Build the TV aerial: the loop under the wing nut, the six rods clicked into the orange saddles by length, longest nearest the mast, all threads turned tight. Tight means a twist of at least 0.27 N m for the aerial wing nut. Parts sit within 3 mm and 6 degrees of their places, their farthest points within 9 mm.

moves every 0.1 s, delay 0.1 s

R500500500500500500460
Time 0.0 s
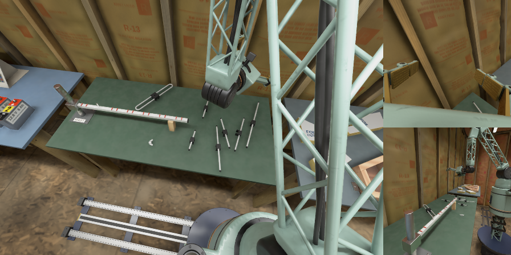C557 R573602413558513580569544442176e526473338

R495501500500500500460
R488502500500500500460
R481503500500501500460
R477503500501504501460
R475504501502507502460
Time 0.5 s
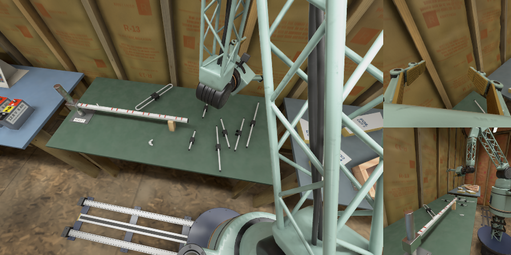C557 R566603413560513579568544441126e519474338

R475504501503510503460
R475504501503512505460
R474504500504514507460
R474504500505516509473
R475504500505516511500
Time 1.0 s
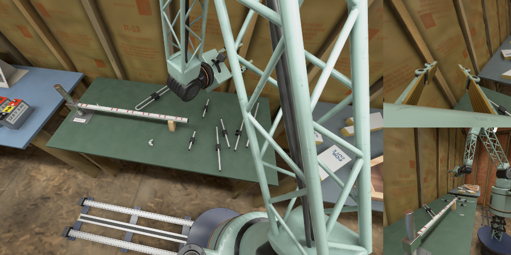C557 R553605413575515565548554432056e504478335

R476504500505516512500
R478504500505515512500
R479505501505514513500
R480504500505514513500
R481502500505513514500
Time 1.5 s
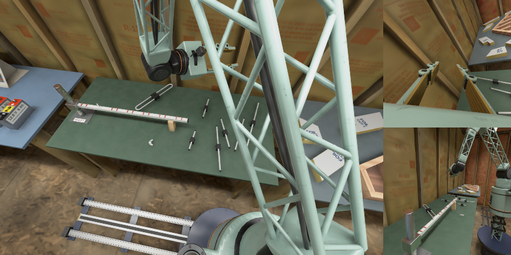C557 R543607413585526546518567428056e498478332

R481503501504513514500
R482503500504513515500
R482504500503513515500
R483503500503513515500
R483503500503513515500
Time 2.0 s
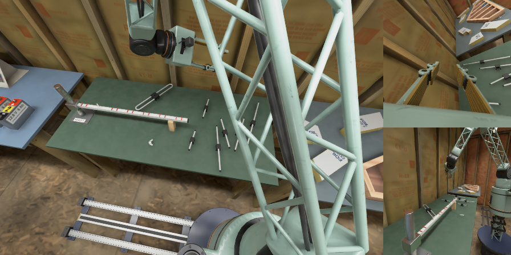C557 R532609413585547526480572434056e499476330

R483503501503513516500
R483503500503513516500
R483503500502513516500
R482504500502512516500
R483503501501512516500
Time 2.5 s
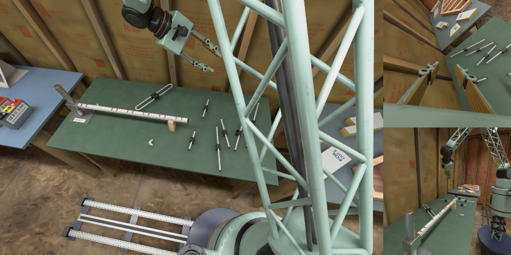C557 R523611413575566511450566444056e503474330

R484502500501513516500
R483503501501513516500
R482504500500513516500
R483504500500513517500
R483504500500513517500
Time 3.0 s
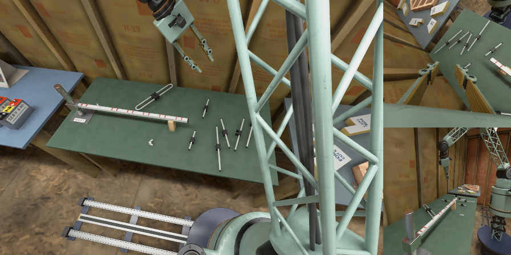C557 R513612413553585496421548462056e511472331

R483503499500513516500
R482504500499513516500
R482504500498514517500
R482504500498514517500
R482504500498514516500
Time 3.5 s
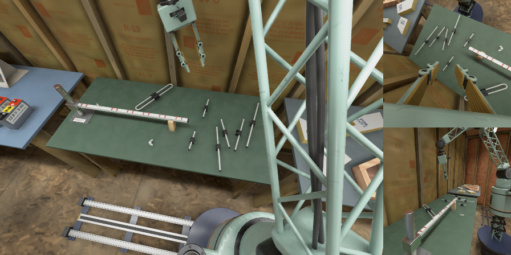C557 R503614413526595485404523482056e518471333

R482504500498514516500
R482504499498514516500
R482504499497514516500
R481505500497514516500
R482505500496514516500
